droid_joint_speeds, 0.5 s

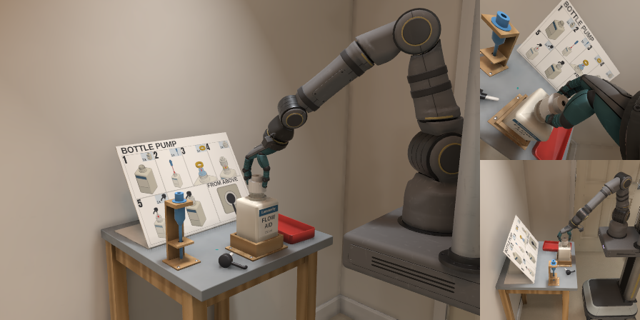R joints -51 8 -27 123 -37 21 58, 459 149 986, -1 0 -100, 100 -2 -1, 39, tips 12 14 104, 17 66 105, 2 66 105. Torso joints 571. Base. Camera -284 938 1263, 70 -69 -20, -70 -71 0

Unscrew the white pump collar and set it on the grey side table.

[1.39, -0.01, 1.16, -0.01, 1.99, -0.05, -2.90, 0.70, 0.000, 0.000, 0.000, 0.000, 0.000, 0.000, 0.002, -0.002, -0.002, 0.000, 0.000, 0.000, 0.000]
